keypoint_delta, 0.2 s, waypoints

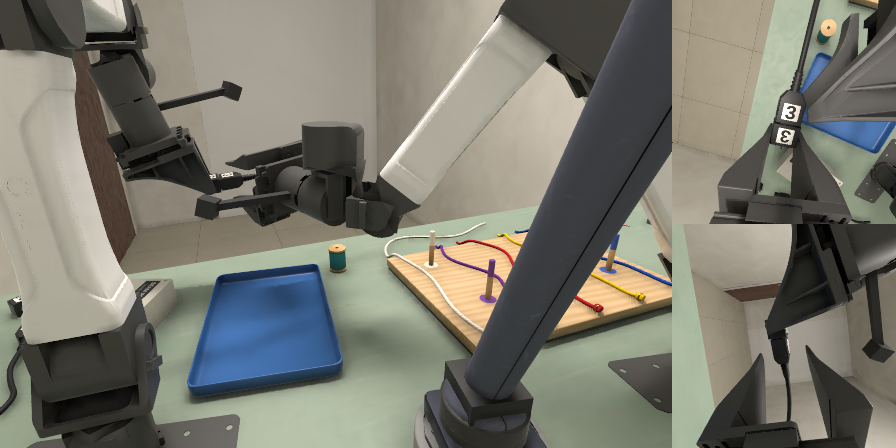R -159 132 545, -63 -4 77, -4 -100 -8, 54. L -204 136 553, 21 96 18, 36 10 -93, 29. Camera 307, -2 36 93, 100 5 0

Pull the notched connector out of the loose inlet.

R489500515 L500500500496499509504501491
